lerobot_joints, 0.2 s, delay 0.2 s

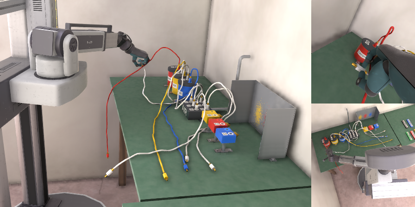R joints -78 81 134 -44 -53 77, 301 685 925, 13 19 -97, 92 35 19, 0, tips 18 36 105, 22 56 104, 7 32 70, -8 29 65, -17 31 57. Torso joints 696. Base. Camera 611 -1306 1518, -10 92 -38, 99 13 5
{"j1.pos": -77.6, "j2.pos": 80.8, "j3.pos": 133.6, "j4.pos": -44.2, "j5.pos": -53.3, "j6.pos": 77.2, "grip.pos": 0, "thumb_x.pos": 17.9, "thumb_y.pos": 35.9, "thumb_z.pos": 105.2, "index_x.pos": 21.5, "index_y.pos": 56.2, "index_z.pos": 103.6, "middle_x.pos": 6.8, "middle_y.pos": 32.3, "middle_z.pos": 70.4, "ring_x.pos": -7.9, "ring_y.pos": 28.8, "ring_z.pos": 65.0, "little_x.pos": -16.8, "little_y.pos": 30.7, "little_z.pos": 57.3, "t1.pos": 696.0, "forward.pos": 0.0, "left.pos": 0.0, "turn_left.pos": 0.0}

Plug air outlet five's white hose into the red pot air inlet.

{"j1.pos": -76.3, "j2.pos": 82.1, "j3.pos": 142.7, "j4.pos": -57.0, "j5.pos": -46.8, "j6.pos": 60.0, "grip.pos": 0, "thumb_x.pos": 19.8, "thumb_y.pos": 53.8, "thumb_z.pos": 93.4, "index_x.pos": 22.8, "index_y.pos": 41.3, "index_z.pos": 92.6, "middle_x.pos": 6.7, "middle_y.pos": 32.5, "middle_z.pos": 70.4, "ring_x.pos": -8.1, "ring_y.pos": 28.9, "ring_z.pos": 62.7, "little_x.pos": -16.1, "little_y.pos": 30.8, "little_z.pos": 58.0, "t1.pos": 696.0, "forward.pos": -0.1, "left.pos": -0.1, "turn_left.pos": 0.0}
